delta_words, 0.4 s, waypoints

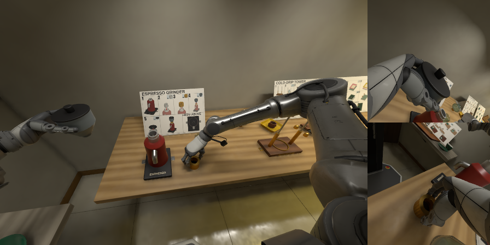R 56 572 376, 1 100 0, -90 1 -44, 55, tips 13 15 134, 26 86 136, 7 86 135, -11 43 72. L -383 268 350, 92 15 36, 36 0 -93, 98, tips 9 6 133, 25 -109 135, 7 -107 135, -11 -107 132. Base. Head -13 39. Camera 606, 0 63 77, 100 0 0

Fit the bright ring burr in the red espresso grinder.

R up 3 close 19t503537490i498482497m500483495r500500497 L right 0 close 15t495456500i498520503m499518499r501505501 B500500500
